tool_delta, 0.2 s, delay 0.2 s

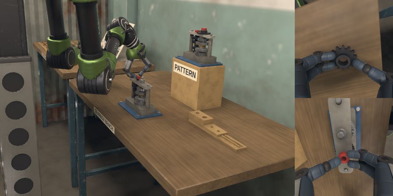R -29 385 1406, 9 100 2, -89 9 -44, 10, tips 0 -14 127, 12 14 131, -12 14 131. L -301 520 1821, 0 100 0, -7 0 100, 34, tips 0 26 130, 12 -25 131, -12 -24 131. Base. Camera 529, 1 32 95, 100 -3 0

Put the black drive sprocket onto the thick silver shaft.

R500501505500500500490t500507496i500492496m500492496 L500500503500500500500t500500500i500500501m500500500 B500500500
